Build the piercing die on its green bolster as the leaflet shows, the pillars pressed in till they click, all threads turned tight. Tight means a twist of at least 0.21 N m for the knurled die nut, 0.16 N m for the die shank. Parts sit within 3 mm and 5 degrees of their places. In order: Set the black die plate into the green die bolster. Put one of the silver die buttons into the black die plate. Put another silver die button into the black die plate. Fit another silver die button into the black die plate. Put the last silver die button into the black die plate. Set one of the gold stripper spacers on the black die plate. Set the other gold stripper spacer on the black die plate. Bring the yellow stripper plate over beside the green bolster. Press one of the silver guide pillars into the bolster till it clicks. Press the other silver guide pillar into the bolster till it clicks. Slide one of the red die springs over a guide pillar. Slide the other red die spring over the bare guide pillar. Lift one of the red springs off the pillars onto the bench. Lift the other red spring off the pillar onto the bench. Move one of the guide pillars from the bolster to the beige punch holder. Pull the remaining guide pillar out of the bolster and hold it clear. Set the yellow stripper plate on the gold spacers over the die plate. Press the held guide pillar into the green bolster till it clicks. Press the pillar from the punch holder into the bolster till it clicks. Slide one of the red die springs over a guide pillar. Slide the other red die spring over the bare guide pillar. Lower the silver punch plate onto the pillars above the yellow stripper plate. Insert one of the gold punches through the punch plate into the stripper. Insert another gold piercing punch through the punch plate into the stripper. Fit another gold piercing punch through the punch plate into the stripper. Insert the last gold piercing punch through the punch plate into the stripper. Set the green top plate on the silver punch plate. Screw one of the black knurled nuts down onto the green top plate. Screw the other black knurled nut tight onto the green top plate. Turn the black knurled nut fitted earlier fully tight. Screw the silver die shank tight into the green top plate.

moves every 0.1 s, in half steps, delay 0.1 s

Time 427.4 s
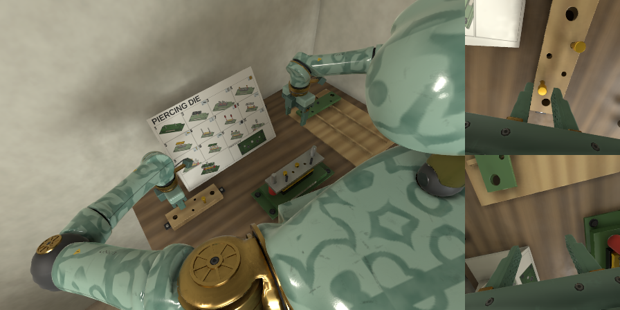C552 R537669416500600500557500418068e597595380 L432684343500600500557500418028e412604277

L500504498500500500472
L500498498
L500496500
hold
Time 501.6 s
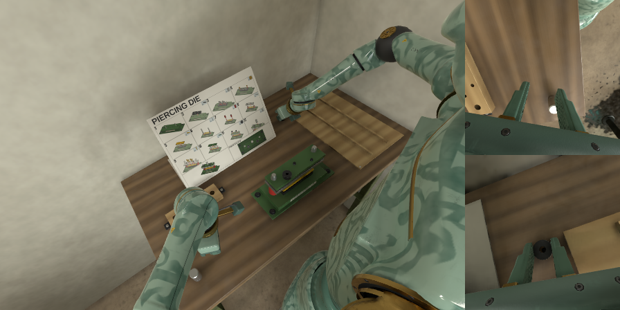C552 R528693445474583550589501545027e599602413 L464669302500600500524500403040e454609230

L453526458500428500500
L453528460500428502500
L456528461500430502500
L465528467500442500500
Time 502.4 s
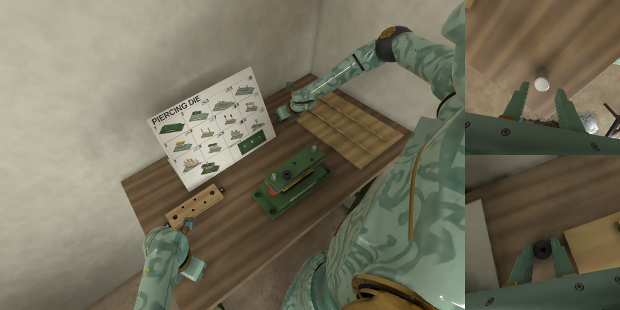C552 R528693444474583550589501545027e599602413 L448680288500600501590500457040e457608218

L500498500
R500500500500500500510
R500500500500500500509
hold
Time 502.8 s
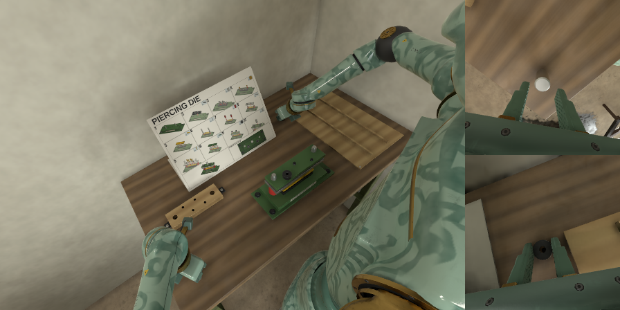C552 R528693444474583550589501545036e599602413 L448680288500600501591500458040e457608218

hold
R502498500500502498500
R502488500490504494500
R502478500481504490500
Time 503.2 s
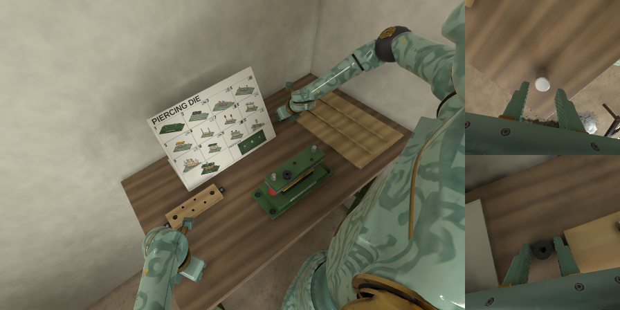C552 R529693444475584549589500545036e599602413 L448680288500600501591500458040e457608218

R502472500468508485500
R502468500458510479500
R501468496452510479500
R502476491452510481507
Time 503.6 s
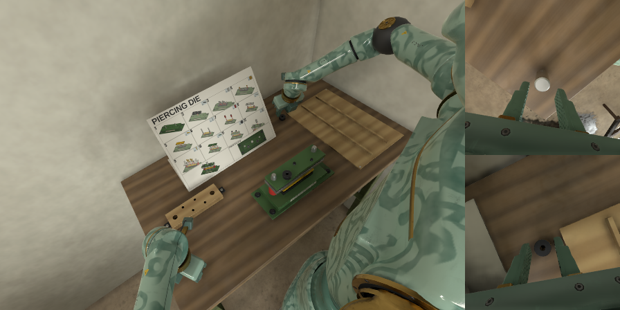C552 R529687444489595528592500540036e595596413 L448680288500600501591500458040e457608218

R502492491459510485500
R501506494469506489500
R500508498482502494500
hold
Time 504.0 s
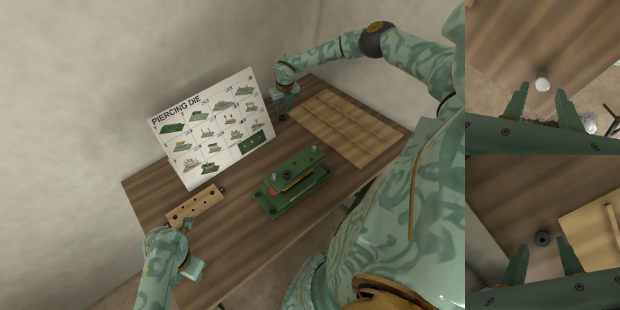C552 R529686443499600501594501534043e587597412 L448680288500600501591500458040e457608218

hold
hold
R502500500
hold
hold
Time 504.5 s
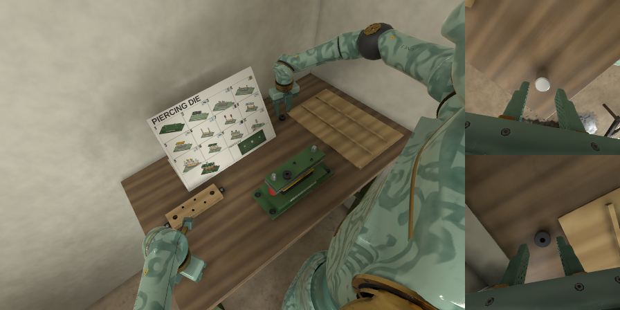C552 R529686443499600500594501534043e585598411 L448680288500600501591500458040e457608218

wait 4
R502498500
hold
hold
hold
R498516500
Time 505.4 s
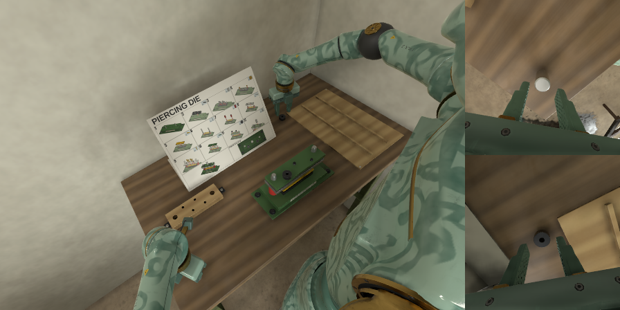C552 R529686443499600500594501534043e586598411 L448680288500600501591500458040e457608218

R498532500
R500540500
R500534500
R502520500
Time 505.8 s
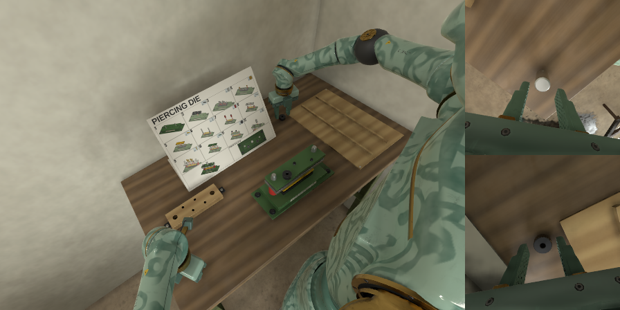C552 R529692443499600500594501534043e583602410 L448680288500600501591500458040e457608218

hold
hold
R500500500500502500460
R500500500500502500460
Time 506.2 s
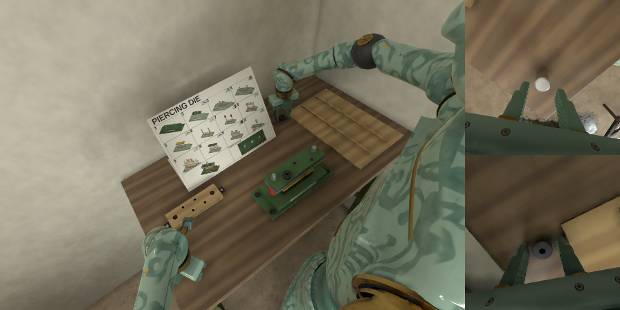C552 R529695443499600500594501534043e582604409 L448680288500600501591500458040e457608218

R500498498500500500460
hold
R502494500
R503476495
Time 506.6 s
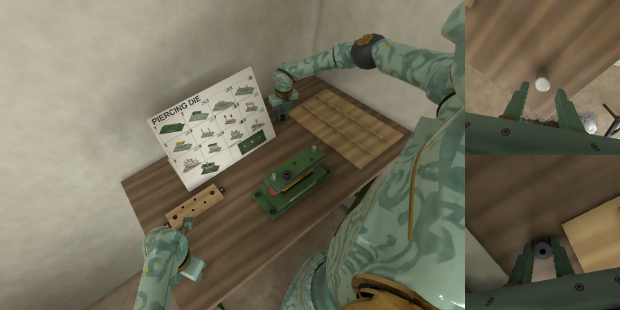C552 R529695443499600500594501534027e582604409 L448680288500600501591500458040e457608218

R503454487
R506432466
R511422442
R514422423
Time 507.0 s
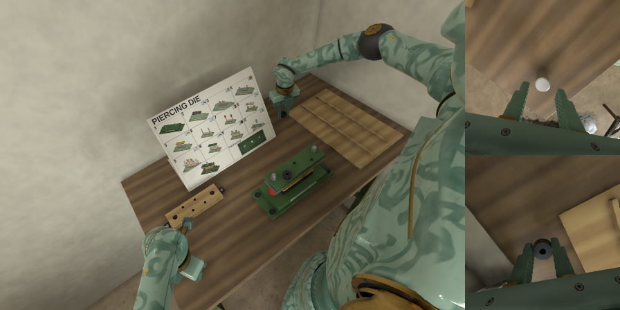C552 R529686440499600501594501534027e588597412 L448680288500600501591500458040e457608218

R516430414
R517438407e536452506
R518446403
R519450399
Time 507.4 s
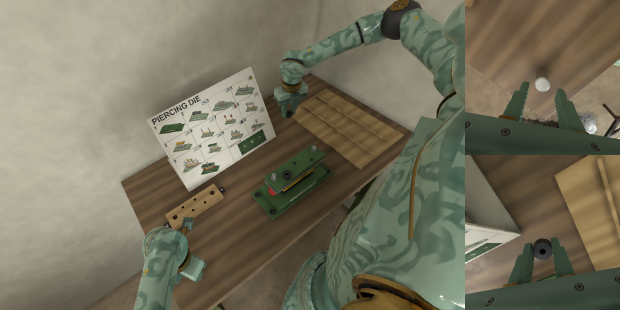C552 R532672425499600501594501534027e598585414 L448680288500600501591500458040e457608218

R519454399
R518458397
R518462397
R518468395
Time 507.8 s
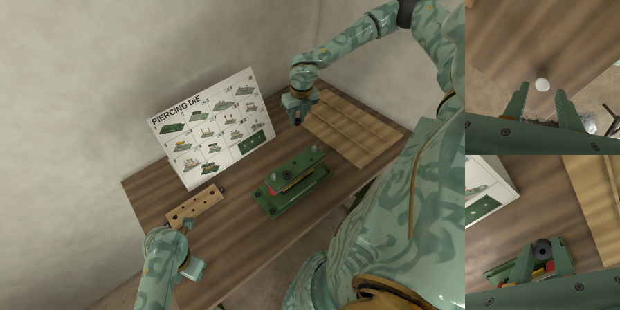C552 R537661401499600501594500534027e603579414 L448680288500600501591500458040e457608218

R519474392
R519484391
R518494395
R515512416
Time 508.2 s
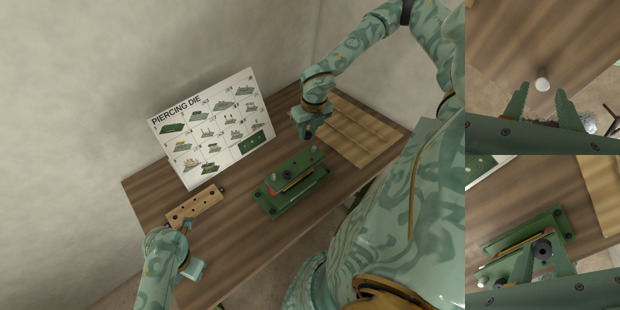C552 R540656382499600501594500534027e599577414 L448680288500600501591500458040e457608218

R509526444
R504520472
hold
R502500500
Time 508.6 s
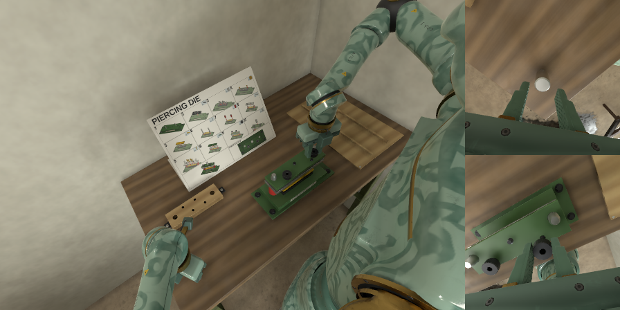C552 R542659366500600501594500534027e591580413 L448680288500600501591500458040e457608218

hold
hold
hold
R500510500
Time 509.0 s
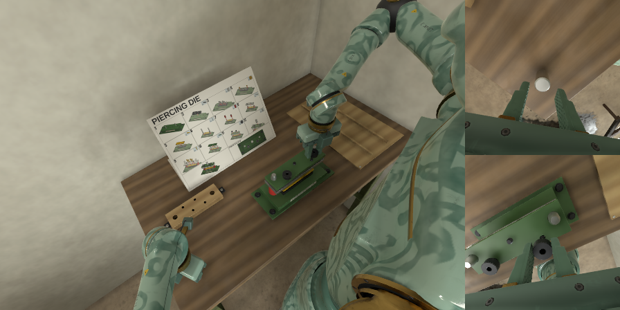C552 R543659366500600500594500534027e592580414 L448680288500600501591500458040e457608218

R500520502
R500520502
R500512500
R500508500
